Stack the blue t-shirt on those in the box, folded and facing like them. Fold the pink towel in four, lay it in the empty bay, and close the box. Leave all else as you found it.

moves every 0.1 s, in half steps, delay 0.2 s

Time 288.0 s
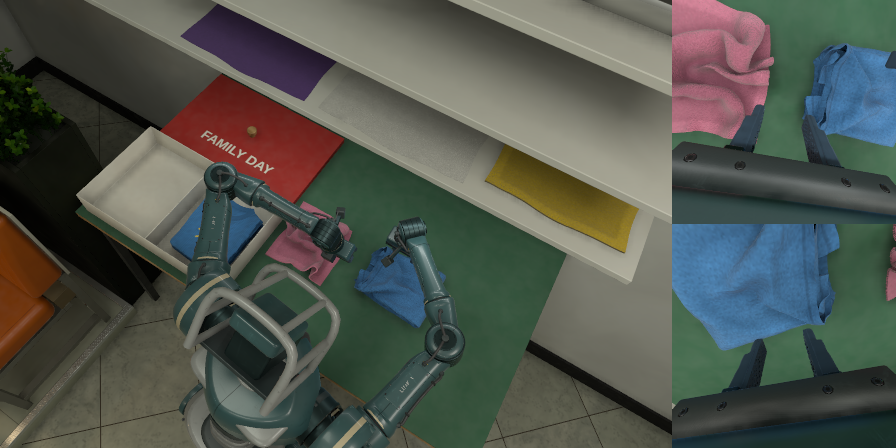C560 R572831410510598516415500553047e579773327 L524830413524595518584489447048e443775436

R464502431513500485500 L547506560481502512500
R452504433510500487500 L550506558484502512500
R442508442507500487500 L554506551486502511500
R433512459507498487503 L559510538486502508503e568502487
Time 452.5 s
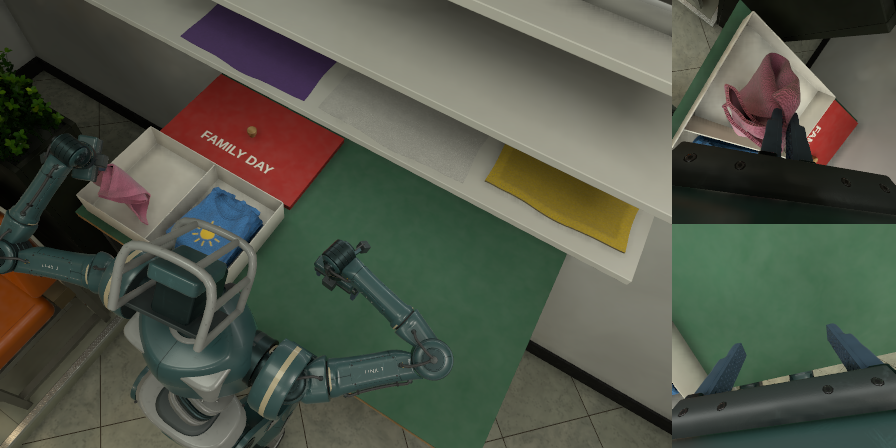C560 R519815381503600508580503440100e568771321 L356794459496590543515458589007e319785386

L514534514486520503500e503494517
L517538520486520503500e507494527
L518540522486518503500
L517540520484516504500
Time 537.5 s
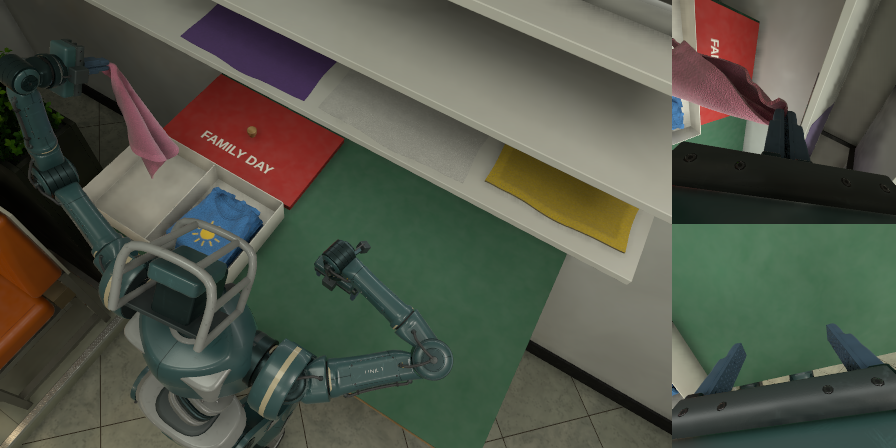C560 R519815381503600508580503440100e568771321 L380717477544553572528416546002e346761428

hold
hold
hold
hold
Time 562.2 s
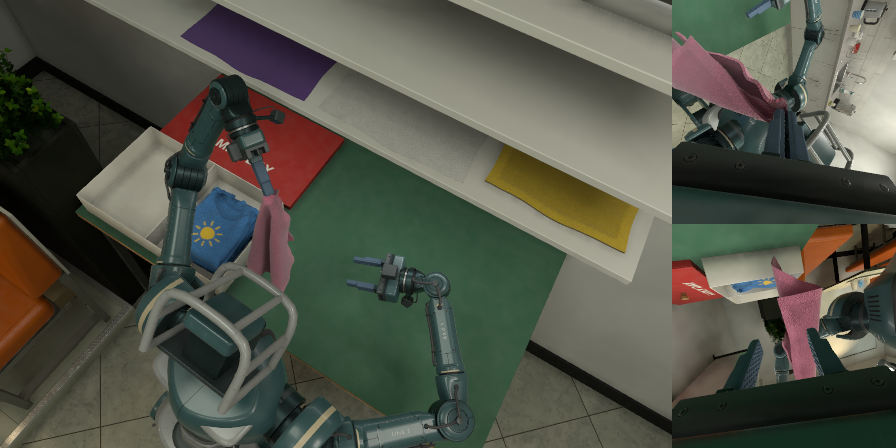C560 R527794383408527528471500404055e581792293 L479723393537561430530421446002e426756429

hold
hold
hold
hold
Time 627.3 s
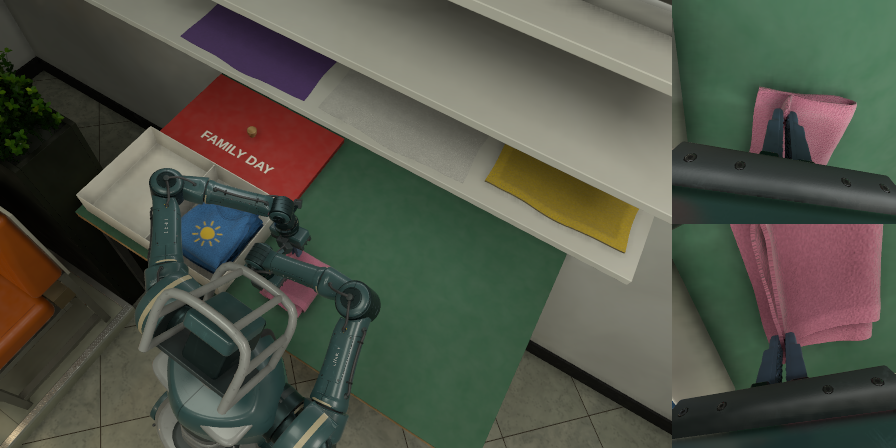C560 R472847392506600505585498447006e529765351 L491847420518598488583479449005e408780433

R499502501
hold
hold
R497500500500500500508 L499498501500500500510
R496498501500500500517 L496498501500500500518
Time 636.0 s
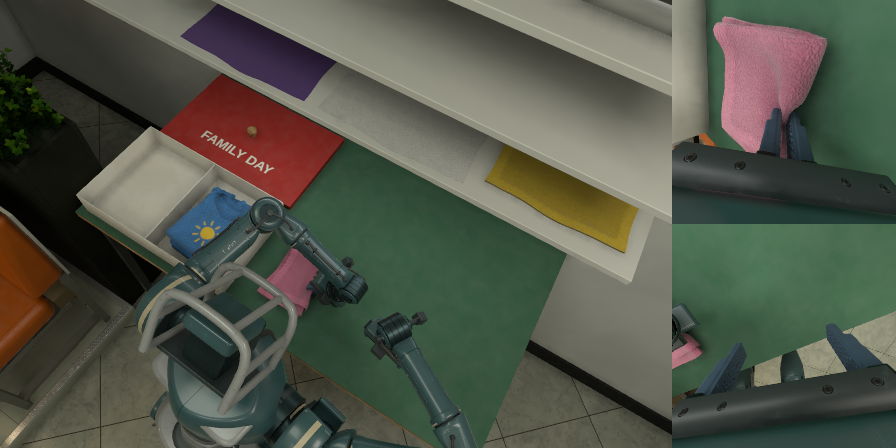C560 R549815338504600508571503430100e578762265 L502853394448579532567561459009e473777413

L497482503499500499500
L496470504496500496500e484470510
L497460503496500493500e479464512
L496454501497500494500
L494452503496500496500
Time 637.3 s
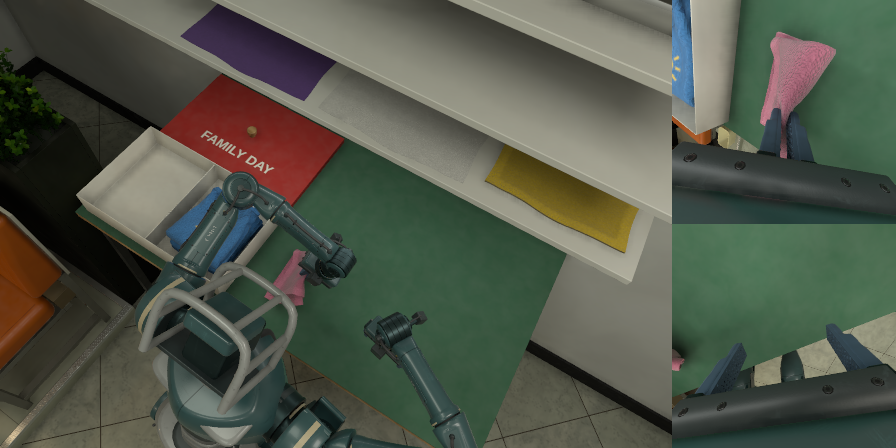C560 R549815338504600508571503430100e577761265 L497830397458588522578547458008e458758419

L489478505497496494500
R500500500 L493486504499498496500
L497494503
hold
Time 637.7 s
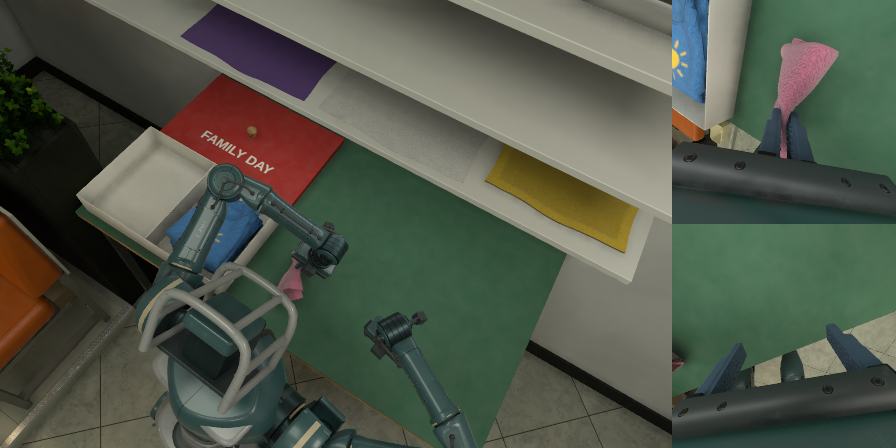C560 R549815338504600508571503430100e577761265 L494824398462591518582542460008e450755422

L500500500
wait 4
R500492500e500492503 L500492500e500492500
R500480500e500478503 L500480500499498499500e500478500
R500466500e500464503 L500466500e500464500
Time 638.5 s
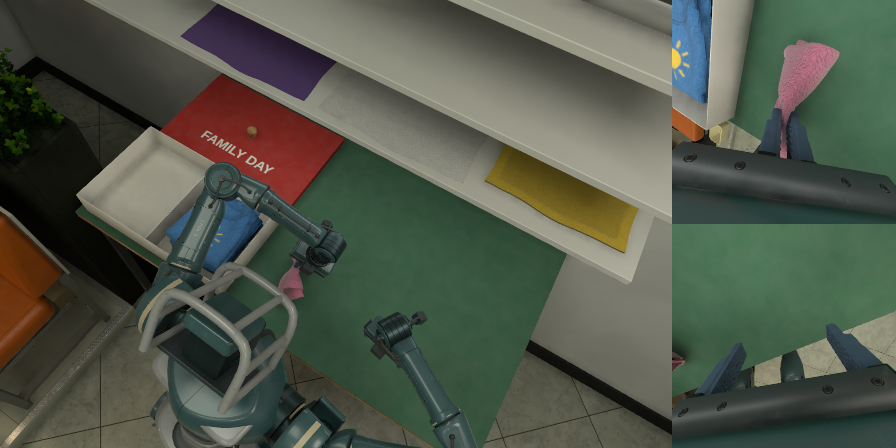C560 R549815338504600508571503430100e577761265 L493823399463591518582541460008e449755422

R500454500e499454501 L500454500e499454499
R500446500e499452501 L500444500e499452499
R500444500e499452501 L500444500e499452499
R500450500e499454501 L500450500e500454500
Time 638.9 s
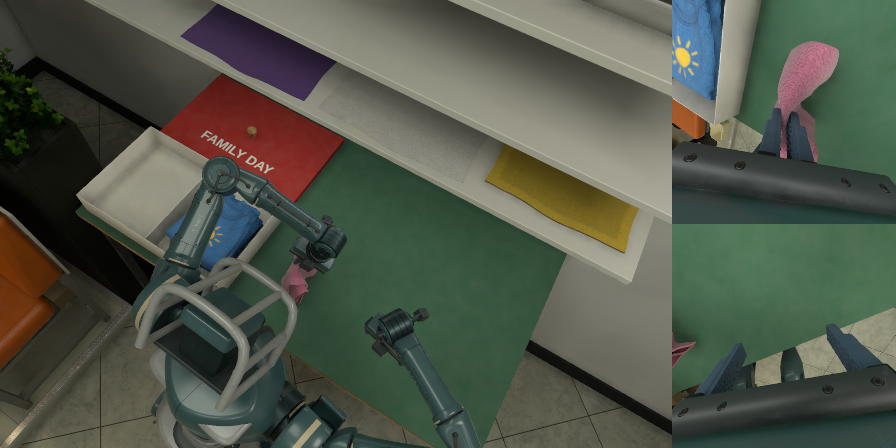C560 R549808338504600508571503430100e577754265 L493816399463591517582541460008e449748422

R500454500e500456500 L500456500e501456499
R500458500e500458500 L500458500e501458499
R500462500e501458501 L500460500e501458499
R499460499e501456501 L500458500e500458500
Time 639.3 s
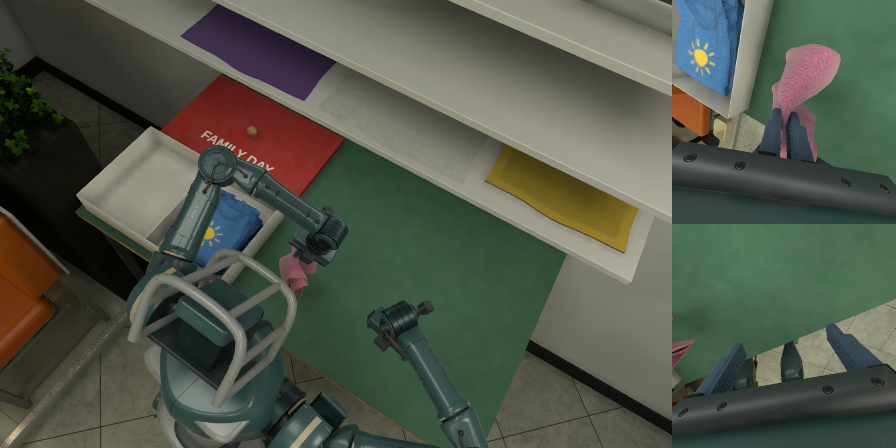C560 R549797338504600508571503430100e577744265 L493805399463591517582541460008e449738422

R499456499e500454500 L500456500e500456500
R500456500e500456500 L500456500e500456500
R500464500e501458501 L500464500e503460500
R500478500e501470501 L501478501e503470500
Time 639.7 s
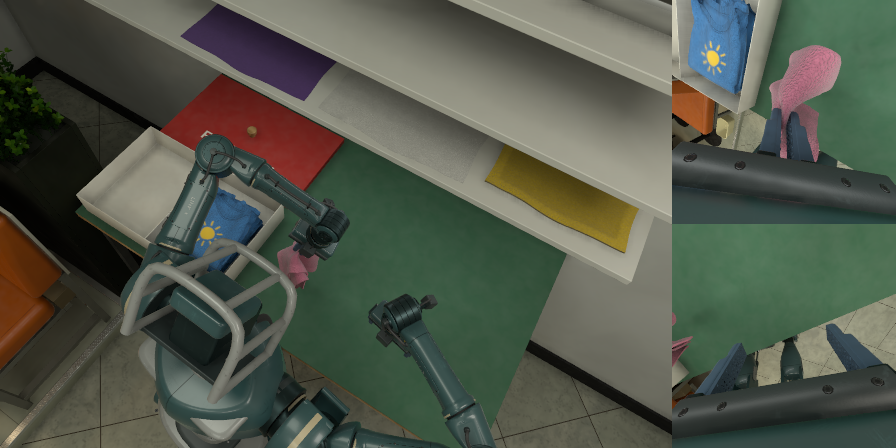C560 R549787338504600508571503430100e577735265 L493795399463591517582541460008e449729422

Le503488500
hold
hold
hold
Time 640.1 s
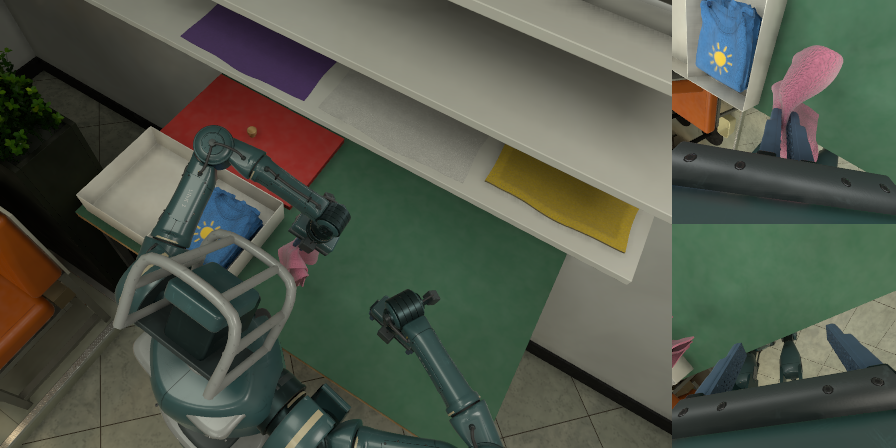C560 R549782338504600508571503430100e577728265 L493791399463591517582541460008e449722423

hold
hold
hold
hold
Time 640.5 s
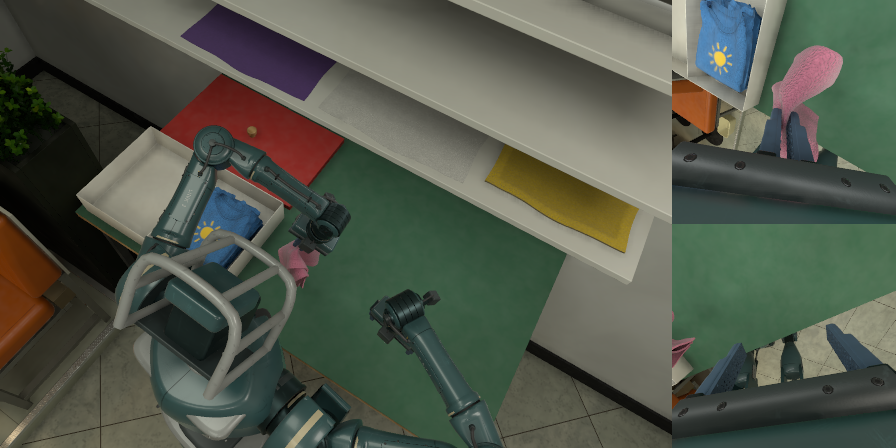C560 R549782338504600508571503430100e577728265 L493791399463591517582541460008e449722423

hold
hold
hold
hold
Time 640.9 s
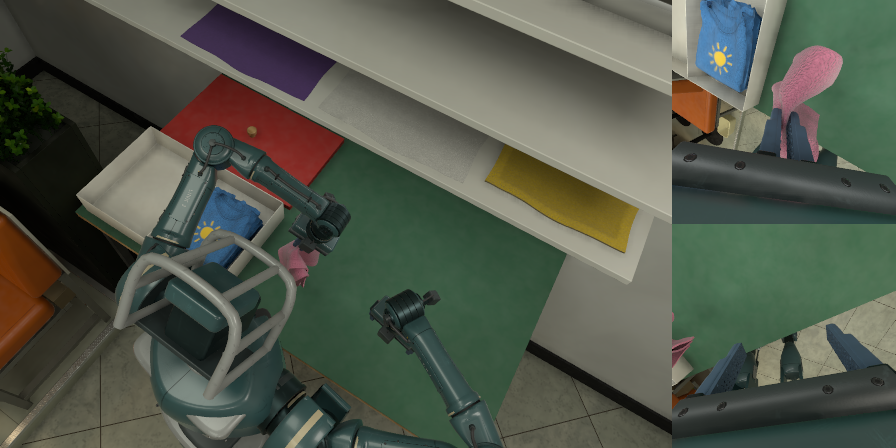C560 R549782338504600508571503430100e577728265 L493791399463591517582541460008e449722422

hold
hold
hold
hold
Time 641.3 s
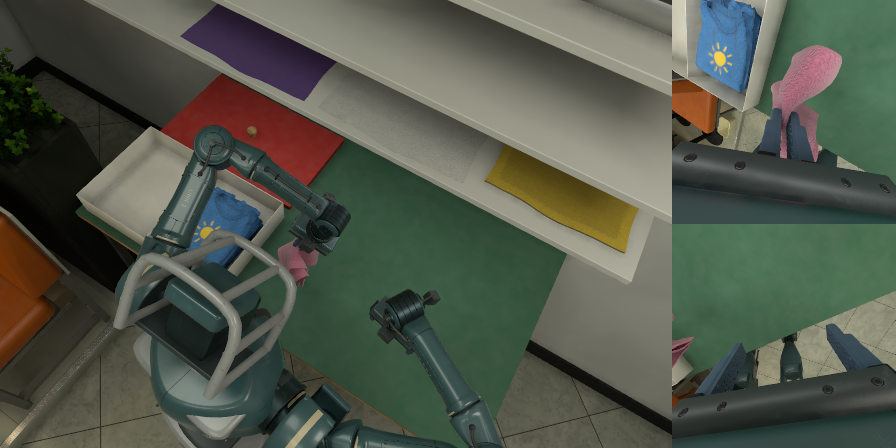C560 R549782338504600508571503430100e577728265 L493790399463591517582541460008e449722423

hold
hold
hold
hold
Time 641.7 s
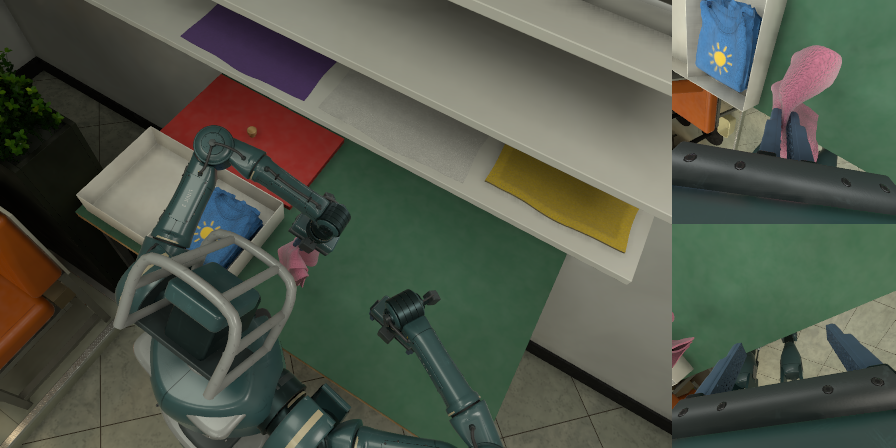C560 R549782338504600508571503430100e577728265 L493790399463591517582541460008e449722423

hold
hold
hold
hold
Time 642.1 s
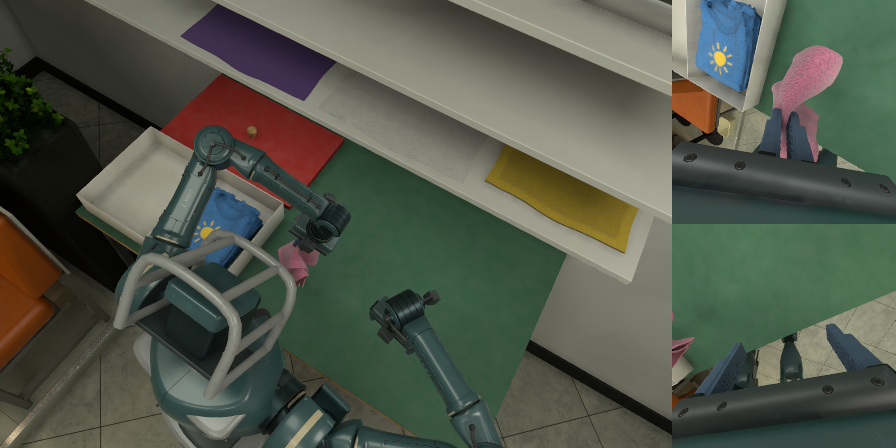C560 R549782338504600508571503430100e577728265 L493790399463591517582541460008e449722423

hold
hold
hold
hold
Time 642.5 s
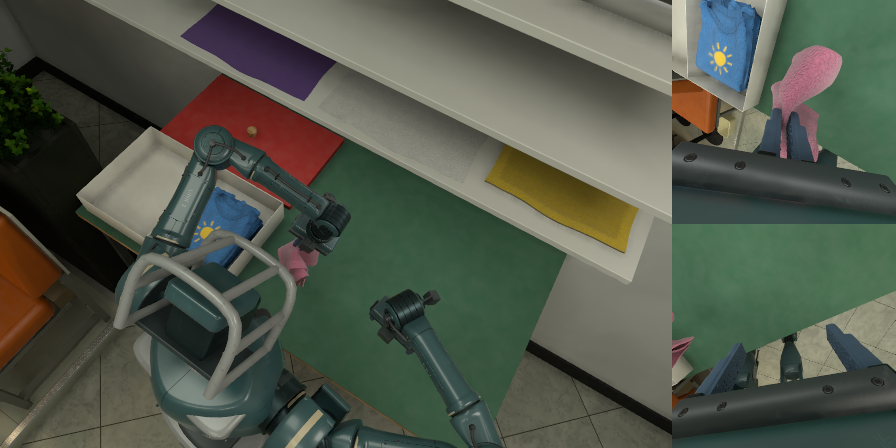C560 R549782338504600508571503430100e577728265 L493790399463591517582541460008e449722422

hold
hold
hold
hold
hold
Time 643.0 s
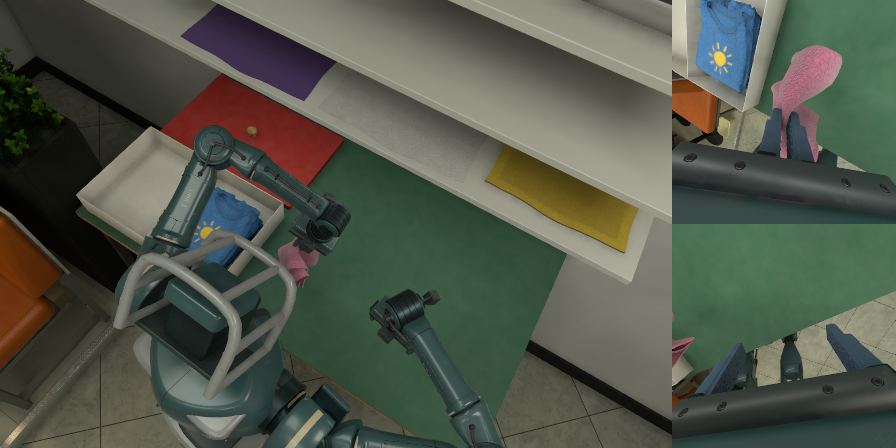C560 R549782338504600508571503430100e577728265 L493790399463591517582541460008e449722422

hold
B501503502
B503509508
B505516515
B506523522
B508529527
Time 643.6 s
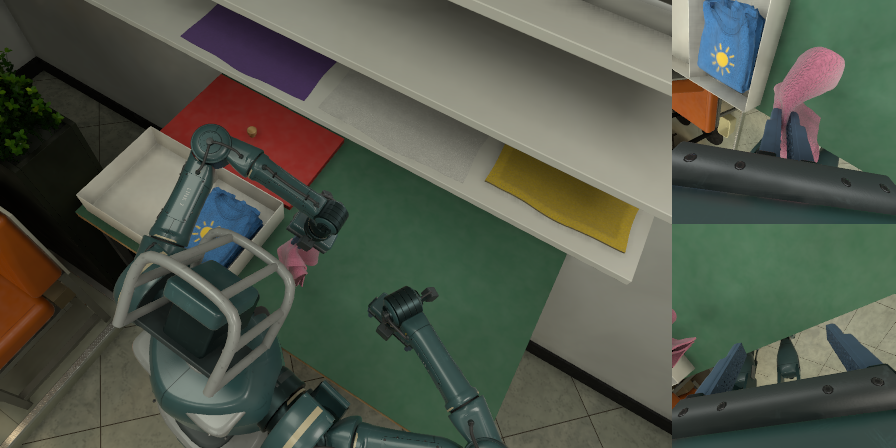C560 R547782341503600508572503431100e577728267 L491790401463591517583541462008e447722424

B509532530
B509533530
B509532529
B508529527
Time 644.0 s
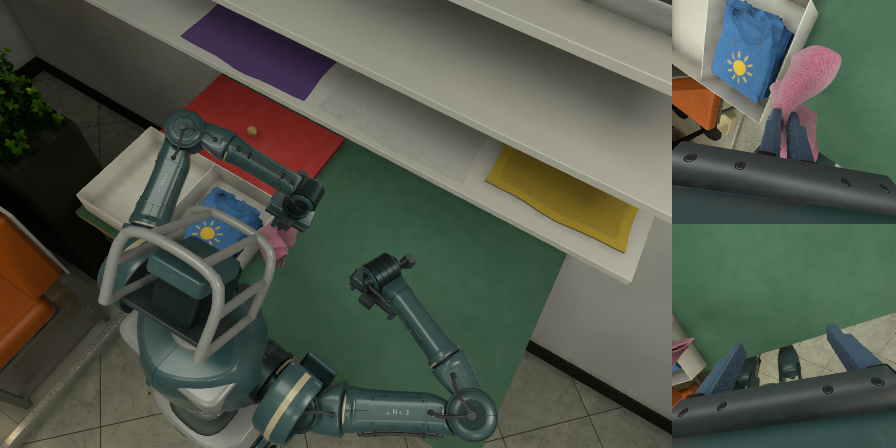C560 R537782360503600508578503437100e573728287 L476790415462591513586541468008e432722433

B507524523
B505517516
B503510509
hold
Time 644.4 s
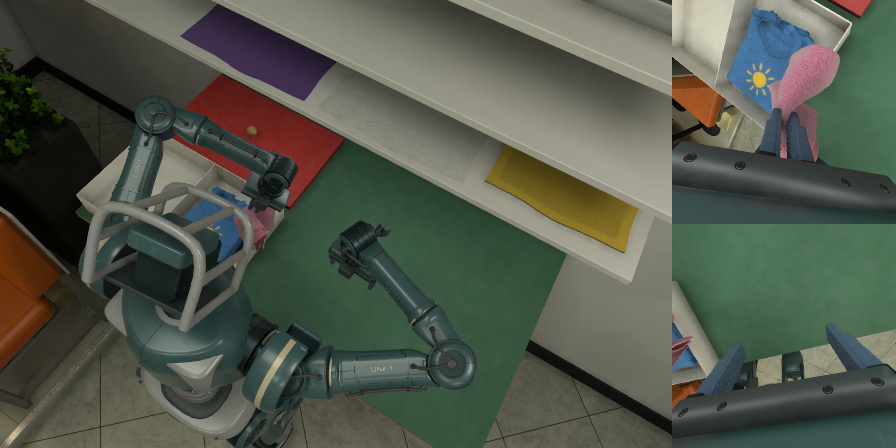C560 R526782377502600508582503443100e568728307 L461791427461592510588540475008e415722442

hold
hold
hold
hold
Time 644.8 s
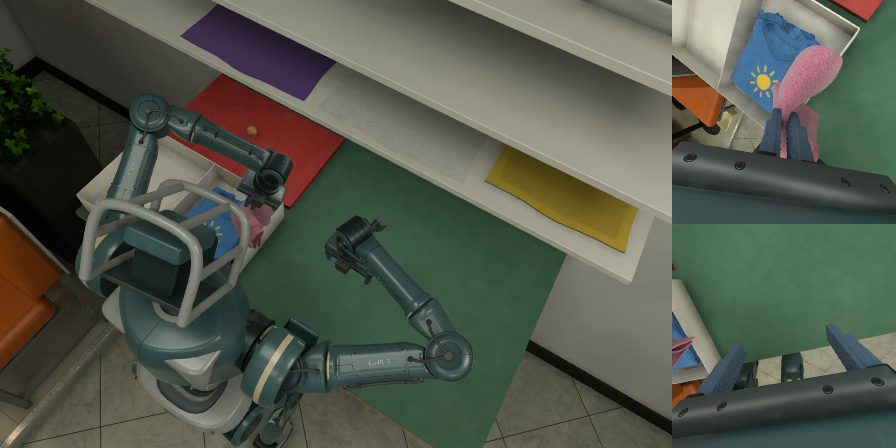C560 R525782378502600509583503444100e566728311 L460790428461591510588541475008e412722443

hold
hold
hold
hold
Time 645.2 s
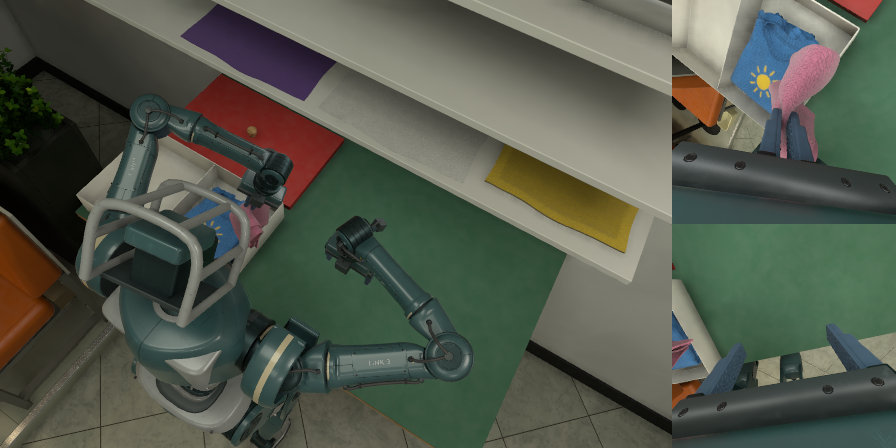C560 R525782378502600509583503444100e566728311 L460790428461591510588541475008e412722443

hold
hold
L491498505501494499500
L483496511500488497500
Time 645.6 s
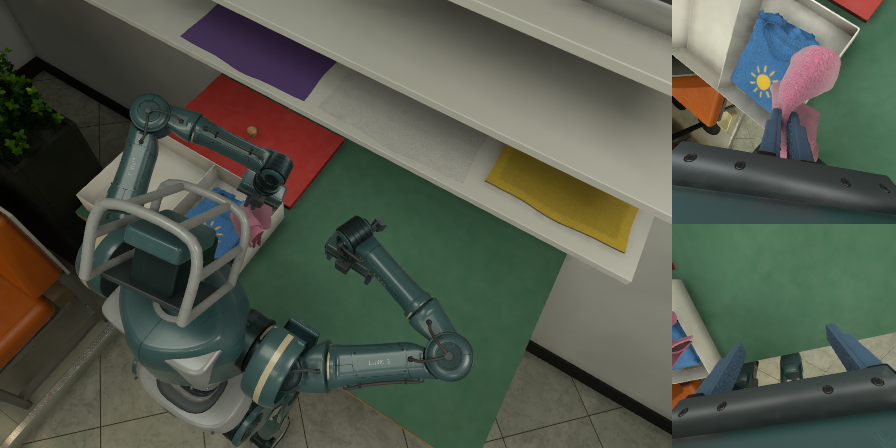C560 R525782378502600509583503444100e566728311 L460790428461591510588541475008e412722443

L471494516499480496500
L463492522500476494500
L457492525501474496500
L456492526501474496500
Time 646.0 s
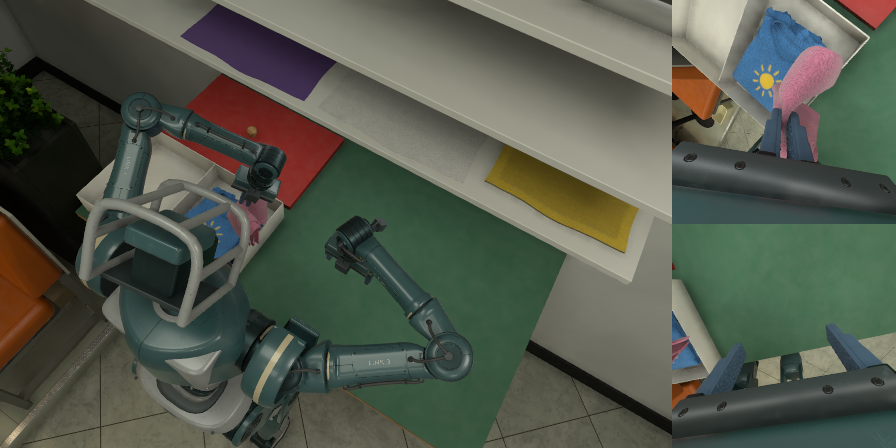C560 R525782378502600509583503444100e566728311 L455790431462592506591538485008e407723444

L454494525500474494500e436498500
L454494525500474494500
L453494523500474494500
L451496525501474496500
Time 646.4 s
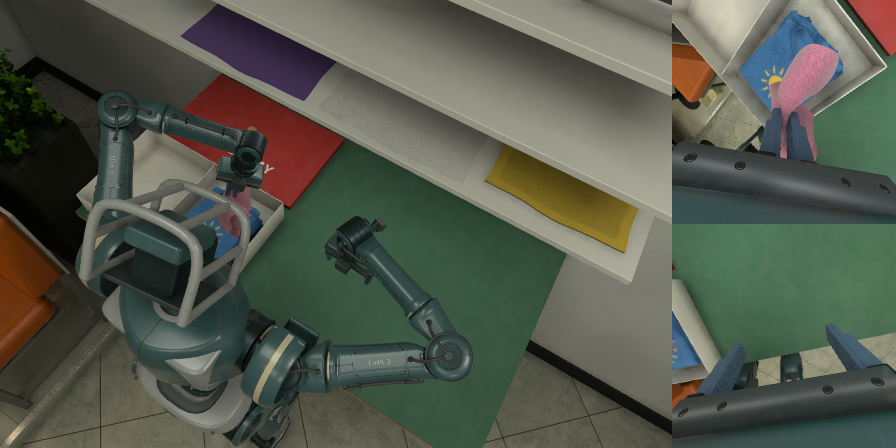C560 R525782378502600509583503444100e566728311 L445788436466594499594535502008e393723445

L451498527501474496500
L450498526500472494500
L447498526501474496500
L446500527503474497500e439510483
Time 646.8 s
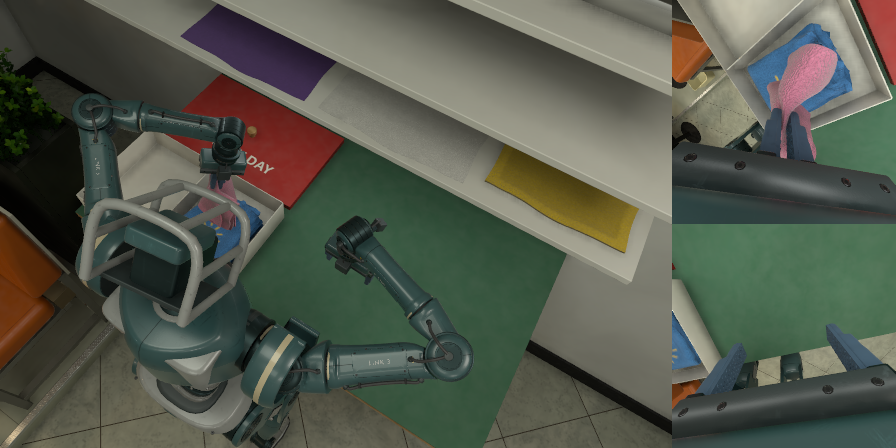C560 R525782378502600509583503444100e566728311 L435788441470595493593531520008e379725445

L441500529501474499500e440512480
L439500529501474499500e437518478
L439500526501474499500e438522476
L439500526503474497500e442524475
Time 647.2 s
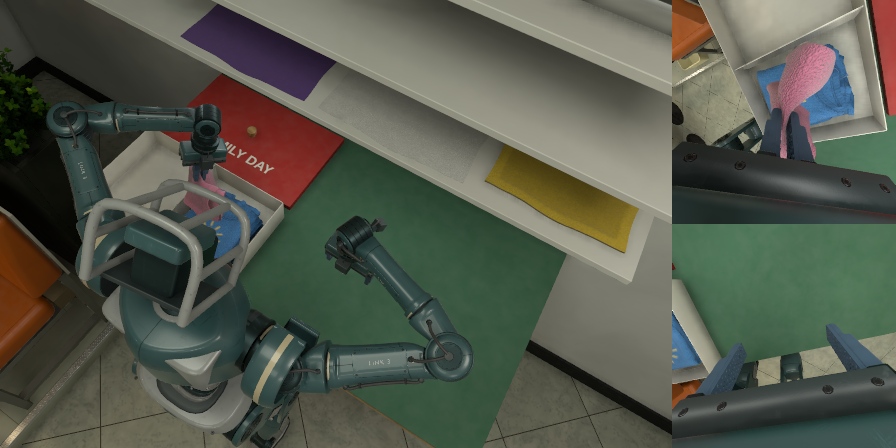C560 R525782378502600509583503444100e566728311 L423787447474596488588528537008e365728441

L436502526503474497500e443526472
L436502526503476500500
L436500526501476499500
L437500527501476499500
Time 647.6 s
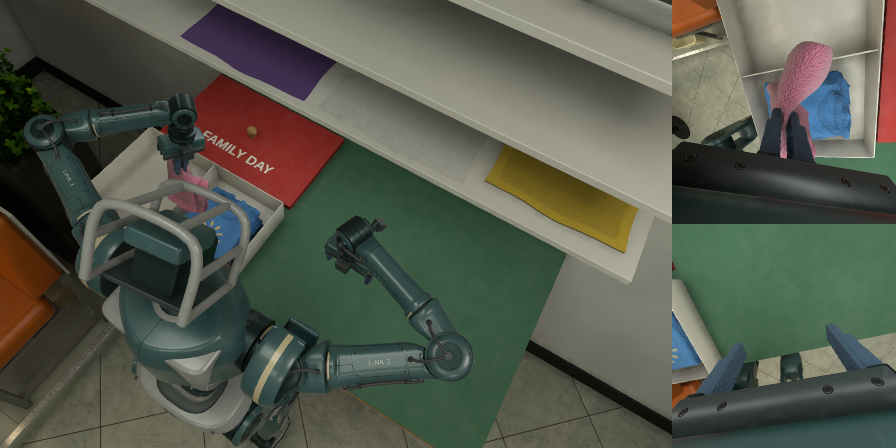C560 R525782378502600509583503444100e566728311 L409788452479597485580526554008e352734435

L439502526501476499500
L439502526503474500500
L437502527503476500500
L439504529501478499500
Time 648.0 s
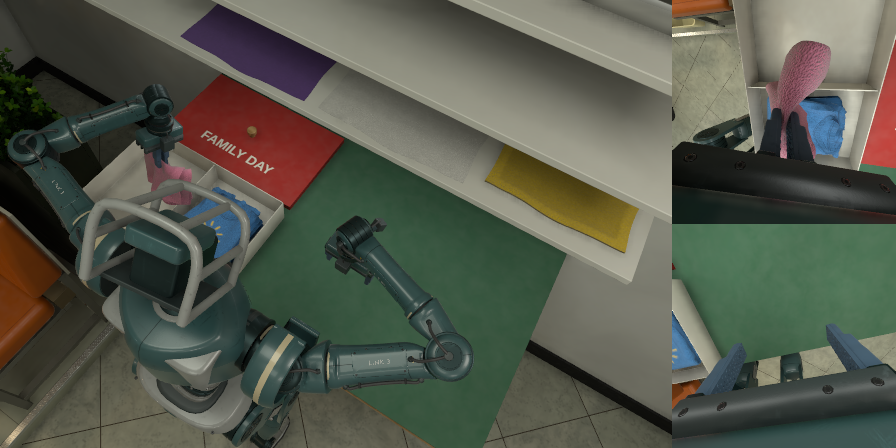C560 R525782378502600509583503444100e566728311 L396788458483597482570525567008e343740429

L439510529501482499500
L443518527503486500500
L443524527503488500500
L446528527503488500500
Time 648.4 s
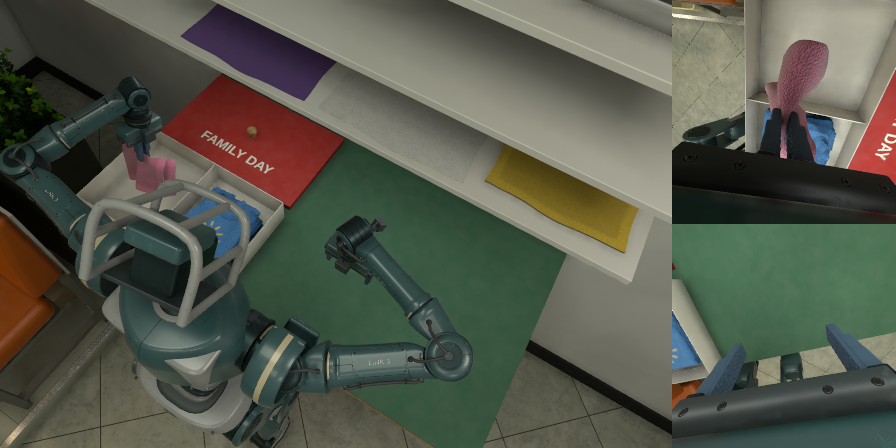C560 R525782378502600509583503444100e566728311 L383790464487597481560523577008e337746424

L453528523503490500500
L460524519501490501500
L471518514
L481512510500496500500
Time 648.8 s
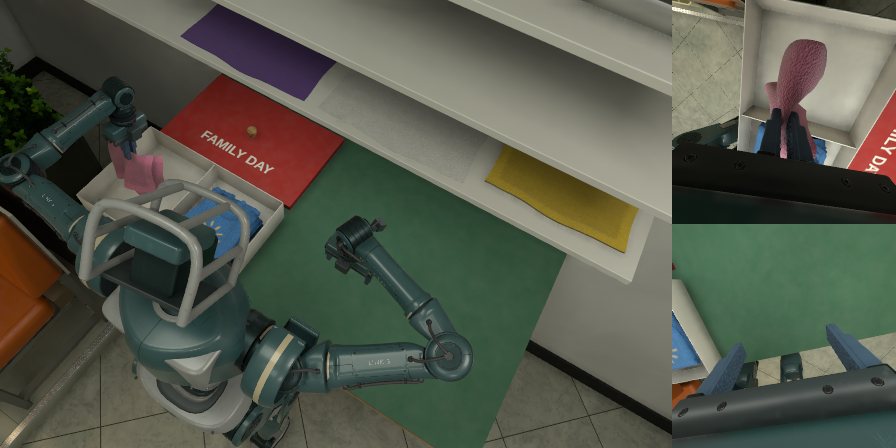C560 R525782378502600509583503444100e566728311 L372796469488598482554522581008e333749420

L490506504
hold
L500500500501498501500
hold
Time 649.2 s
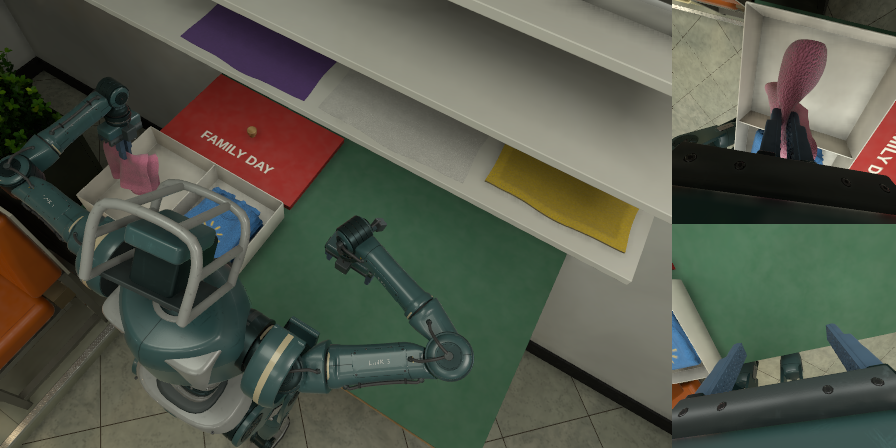C560 R525782378502600509583503444100e566728311 L368798471489598481552522582008e333750419

hold
hold
hold
L503500500
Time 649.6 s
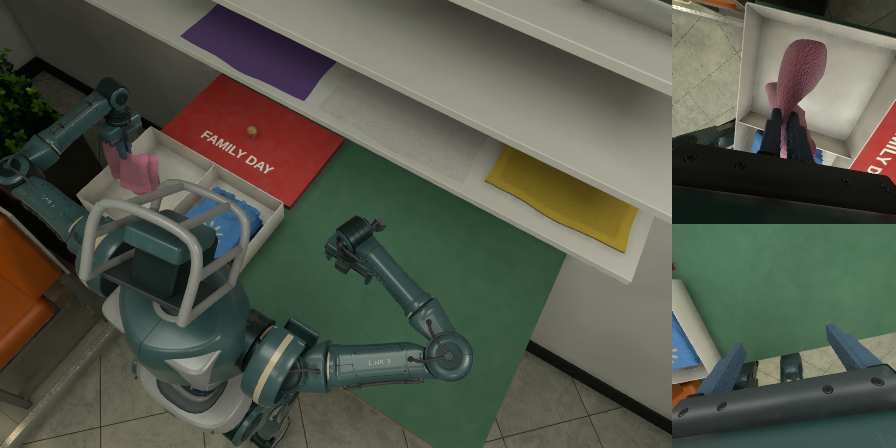C560 R525782378502600509583503444100e566728311 L368798471488598482552522583008e333750419

hold
hold
hold
hold
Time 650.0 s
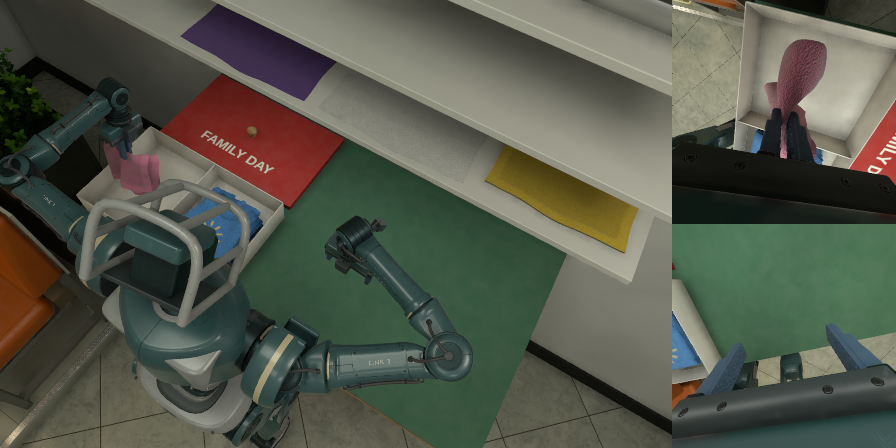C560 R525782378502600509583503444100e566728311 L368798471488598482552522583008e333750419

hold
hold
hold
hold
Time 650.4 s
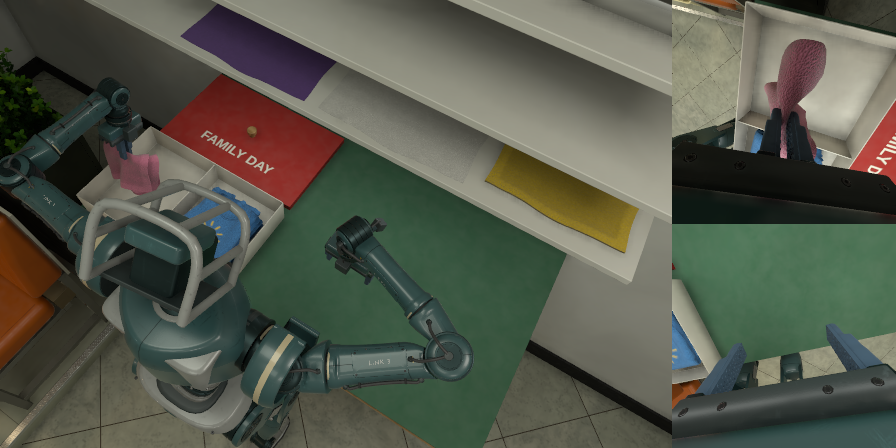C560 R525782378502600509583503444100e566728311 L368798471488598482552522583008e333750419

hold
hold
hold
hold
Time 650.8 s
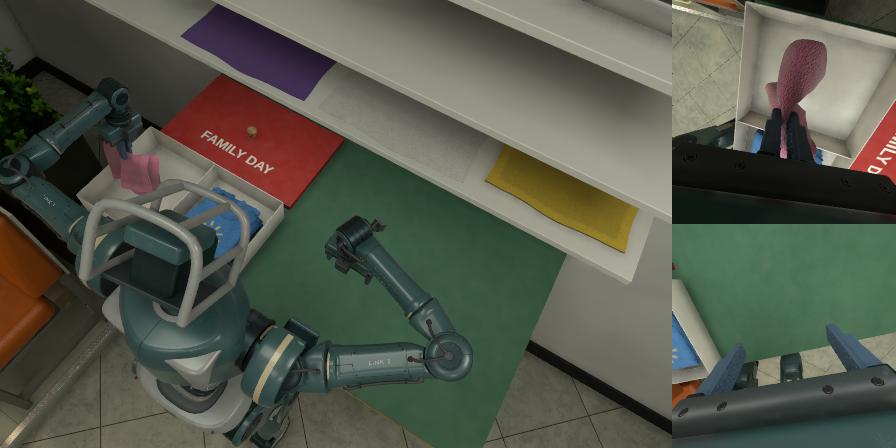C560 R525782378502600509583503444100e566728311 L368798471488598482552522583008e333750419

hold
hold
hold
hold
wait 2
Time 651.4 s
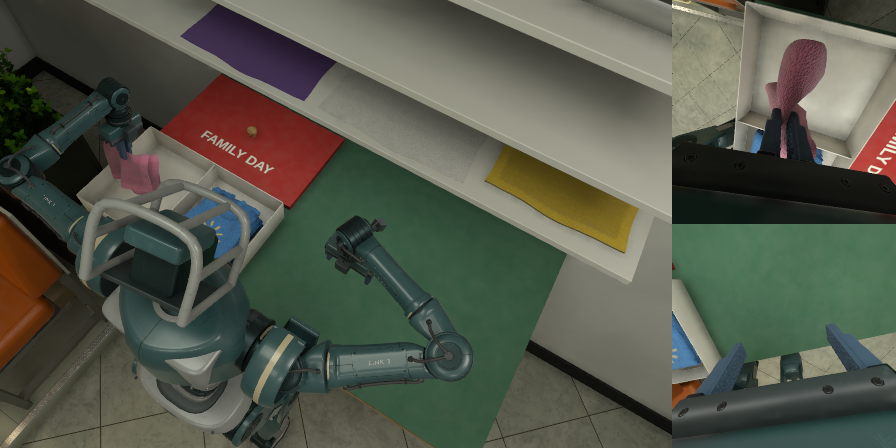C560 R525782378502600509583503444100e566728311 L368798471488598482552522583008e333750419

hold
hold
hold
hold
hold
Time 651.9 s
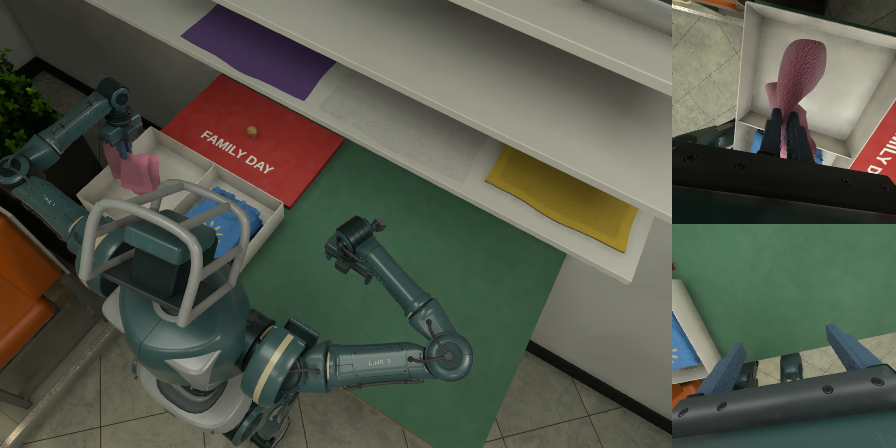C560 R525782378502600509583503444100e566728311 L368798471488598482552522583008e333750419

L500502492
L498504480
L495510472
L494516465
L494520462
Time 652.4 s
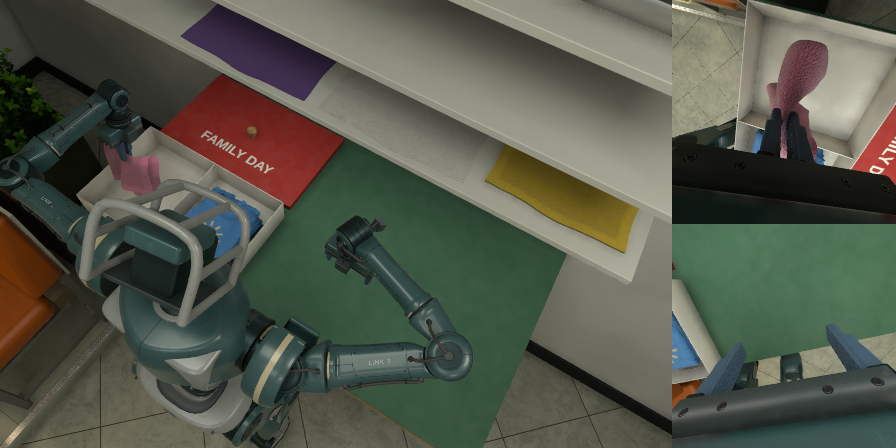C560 R525782378502600509583503444100e566728311 L368799469488598482552522583008e332751418

L492522463499498499500
L492524466
L494526467
L492528469
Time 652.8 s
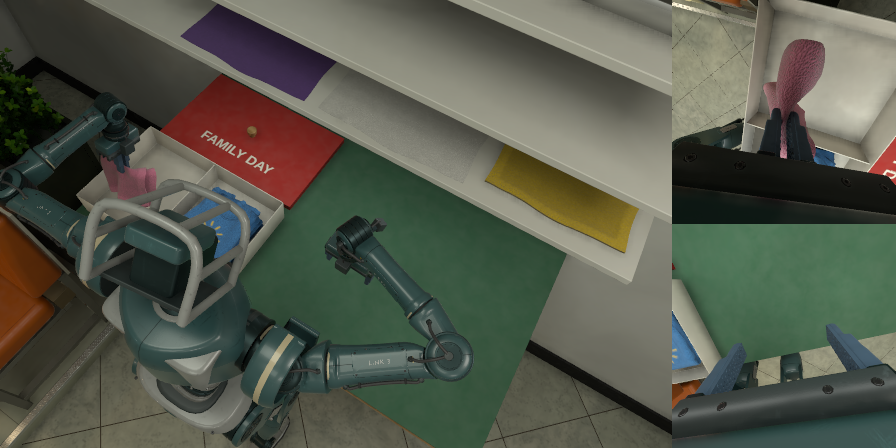C560 R525782378502600509583503444100e566728311 L367803461489598482552522583008e328755412

L492530472499500501500
L493534479497500503500
L496538487496498504500
L500540500493498504500
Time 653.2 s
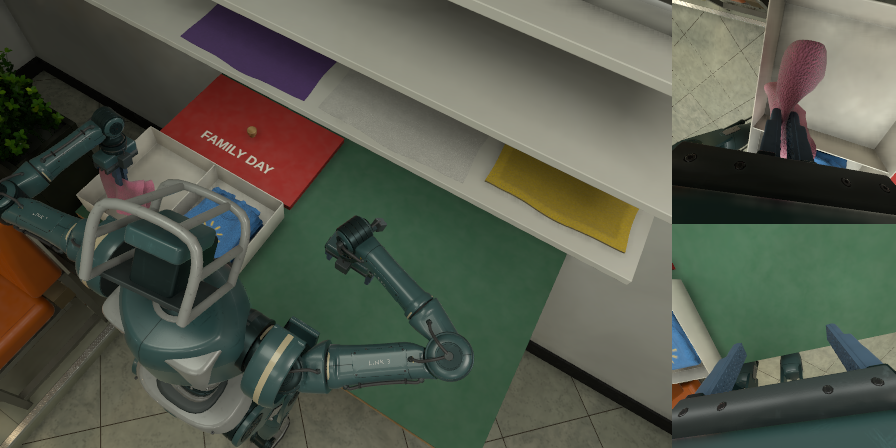C560 R525782378502600509583503444100e566728311 L365809454489598481552522583008e325759406

L501538513491498505500
L502532523493500504500
L502526528493500504500
L504524533494500506500
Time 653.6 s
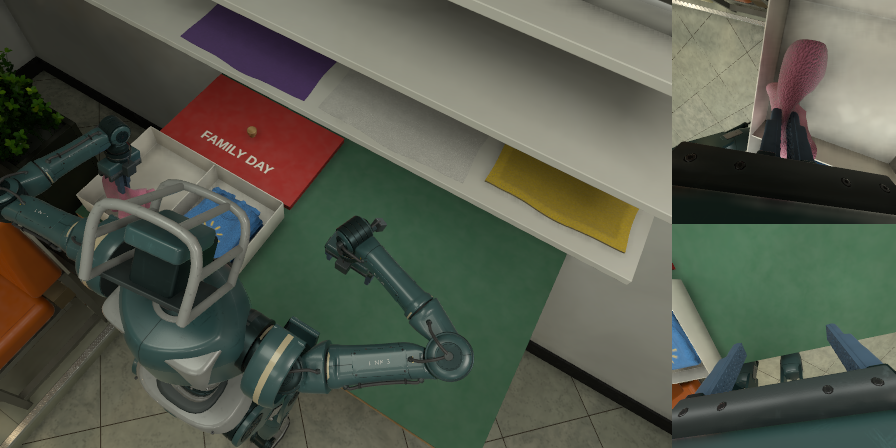C560 R525782378502600509583503444100e566728311 L365817454486596476551528581008e326757409

L508522534496500504500
L509520536496500504500
L511520534494498503500
L511522534
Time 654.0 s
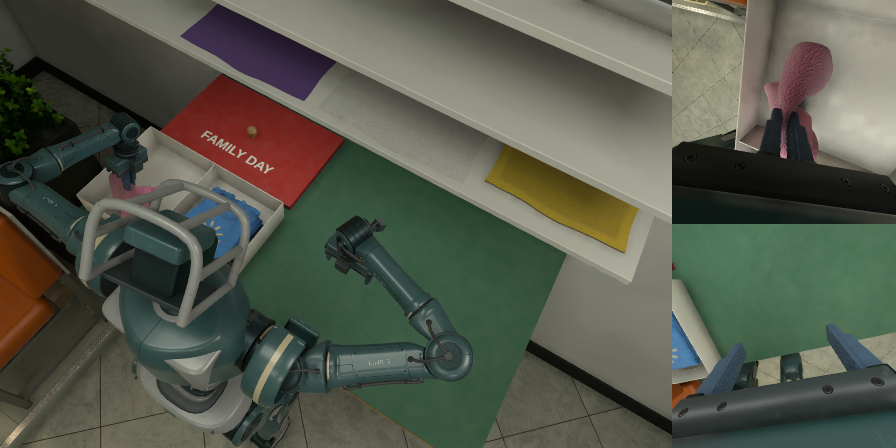C560 R525782378502600509583503444100e566728311 L366823461483594472550533580008e332753418

L512522533497500503500
L514522531497500503500
Re500500500 L516524531497500503500e538504536
L515526530e535510533
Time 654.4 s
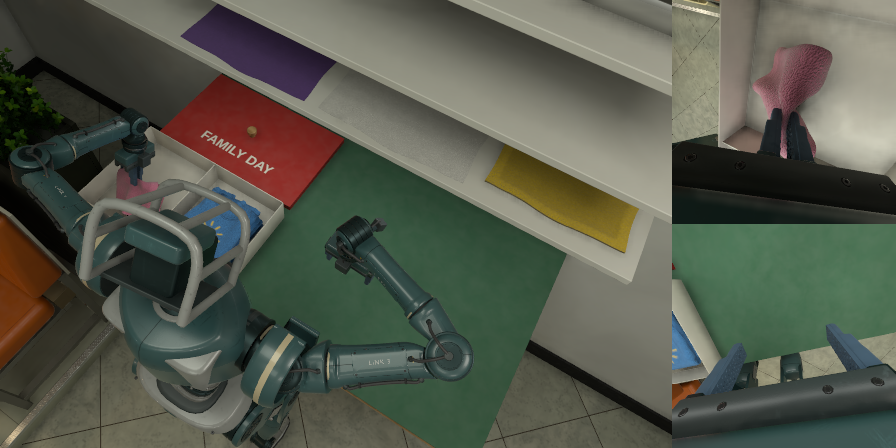C560 R525782378502600509583503444100e566728311 L368827468481593469549536579008e339750427

L516528529499500501500e532510530
L516528526
L516530526
L516532526
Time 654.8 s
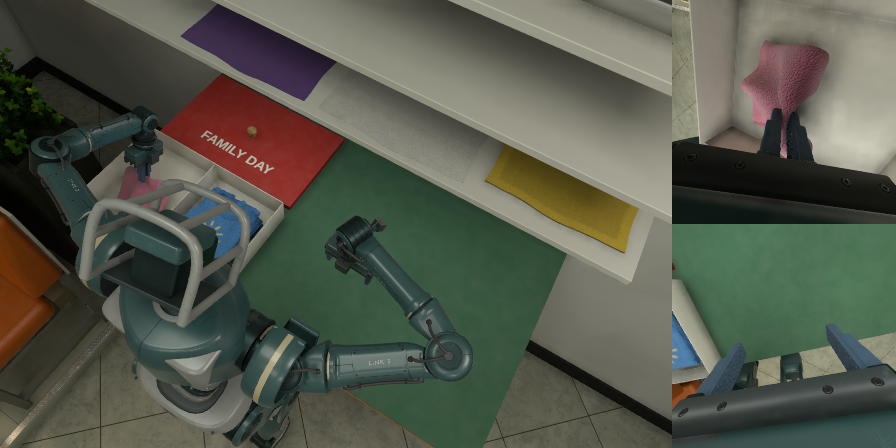C560 R525782378502600509583503444100e566728311 L371833474480592467549538578008e347751434

L517534523501500499500
L515534521503500497500
L514534520506500497500
L511532517
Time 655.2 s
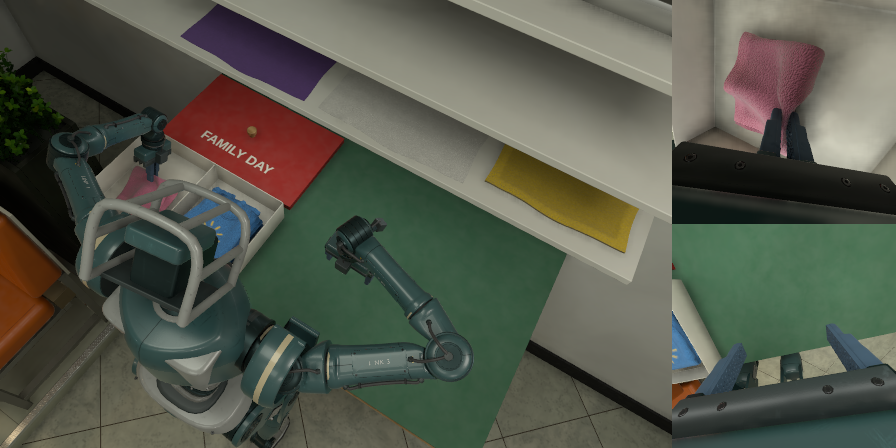C560 R525782378502600509583503444100e566728311 L375840480480593468549538579008e354754439

L510528513504500499500
L507520510
L504514507503500497500
L503506503501500499500
